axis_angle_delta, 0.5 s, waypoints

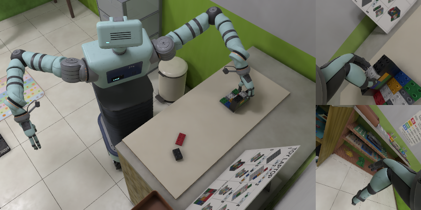R 264 -498 823, 0 0 -100, 100 0 0, 81, tips 13 -10 103, 18 89 104, 3 90 105. L 487 497 915, 1 -1 -100, -97 -25 0, 26, tips 12 -20 104, 19 -59 105, 5 -58 105. Base. Camera 1049 -216 1892, -55 24 -80, 41 91 0

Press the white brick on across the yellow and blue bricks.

right position: 0.0 0.0 0.0; rotation: 0.86 0.51 0.07 0.1
left position: 0.1 0.0 -0.4; gripper: 1.1; thumb: 0.2 -2.4 -0.8; index: -0.1 1.3 -0.4; middle: 0.0 1.1 -0.4
base: 0.0 0.0 0.0
